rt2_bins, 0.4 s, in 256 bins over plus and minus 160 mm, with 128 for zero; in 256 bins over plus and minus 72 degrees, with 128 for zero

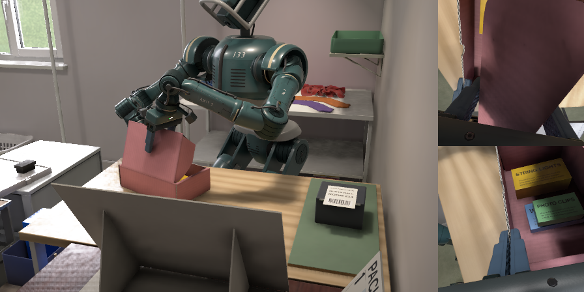R 450 17 67, -13 73 -67, 98 17 1, 2. L 524 118 150, 7 -31 -95, 99 16 3, 71. Base. Camera 1232 1168 594, -63 -70 -34, -74 68 -2

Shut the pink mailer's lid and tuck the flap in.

0 128 128 128 128 128 128 255 125 127 133 122 125 127 104 128 128 128
